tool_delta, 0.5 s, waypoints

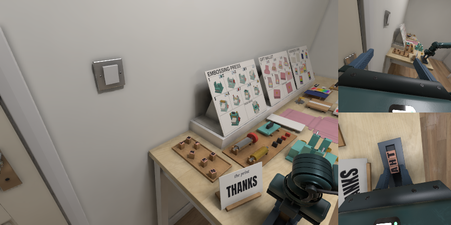R 330 474 263, 19 97 15, 63 0 -77, 30. L -354 212 177, 65 9 75, 76 2 -65, 110. Base. Camera 517, 0 49 87, 100 0 0

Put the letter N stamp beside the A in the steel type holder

R513494457503504489500 L500500500 B500500500
